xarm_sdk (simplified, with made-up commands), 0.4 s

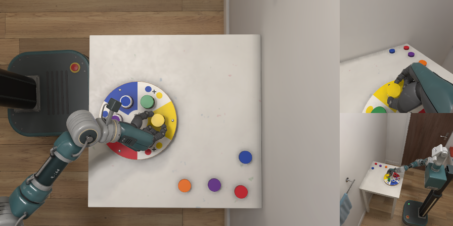R 528 -160 65, 46 41 -79, 68 -74 1, 21, tips 15 21 124, 15 70 125, 7 44 66, -10 42 59, -21 41 53. Camera 589 -172 1052, -2 3 -100, 100 -4 -3
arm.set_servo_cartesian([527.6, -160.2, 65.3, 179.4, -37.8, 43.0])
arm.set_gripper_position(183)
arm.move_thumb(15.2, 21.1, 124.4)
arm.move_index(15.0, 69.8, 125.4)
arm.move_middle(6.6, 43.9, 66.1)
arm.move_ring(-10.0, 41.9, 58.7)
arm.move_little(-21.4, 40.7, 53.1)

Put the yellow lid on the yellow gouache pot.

arm.set_servo_cartesian([526.7, -161.1, 55.0, 179.4, -37.5, 43.4])
arm.set_gripper_position(50)
arm.move_thumb(15.4, 26.7, 123.5)
arm.move_index(15.7, 63.5, 124.3)
arm.move_middle(6.6, 43.9, 66.2)
arm.move_ring(-10.1, 41.9, 58.8)
arm.move_little(-20.9, 40.7, 52.8)
